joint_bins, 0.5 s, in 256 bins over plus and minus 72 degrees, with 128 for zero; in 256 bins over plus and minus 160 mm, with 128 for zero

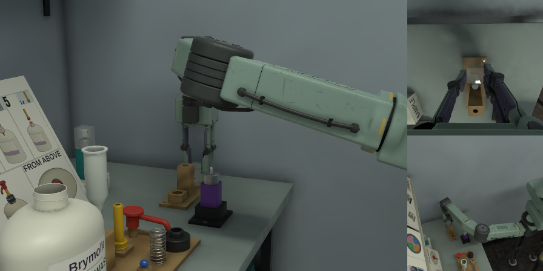R joints -7 104 97 75 74 87 21, 753 -308 57, 0 0 -100, -100 -4 0, 33. Torso joints 590. Base. Camera 261 782 425, 39 -89 -25, -92 -40 0

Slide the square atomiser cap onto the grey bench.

127 129 127 131 127 128 126 51 128 128 128 128
